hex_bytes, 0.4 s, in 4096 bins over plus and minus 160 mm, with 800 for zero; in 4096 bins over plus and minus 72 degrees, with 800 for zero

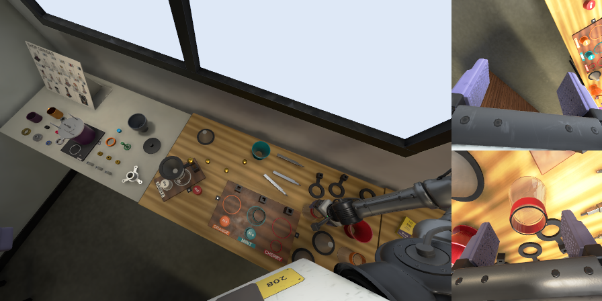R 432 834 23, 0 100 0, -68 0 73, 85. L -438 339 -52, 0 100 0, 94 0 34, 94. Base. Head -20 69. Camera 962, 0 93 36, 100 0 0

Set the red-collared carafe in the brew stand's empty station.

7A080E90D80E80680124B800800800800800800000800800800800800
